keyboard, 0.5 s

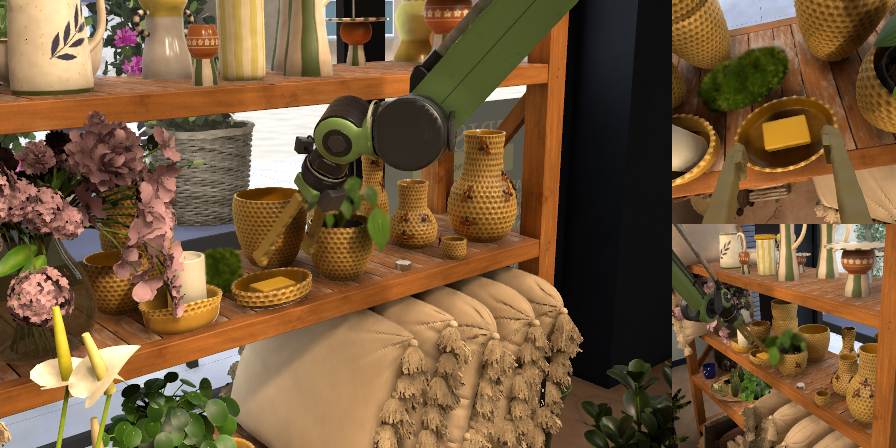R -85 360 1240, -38 82 43, 76 0 66, 80. Camera 450, 0 25 97, 100 1 0

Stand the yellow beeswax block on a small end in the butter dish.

> a12 f26 w14
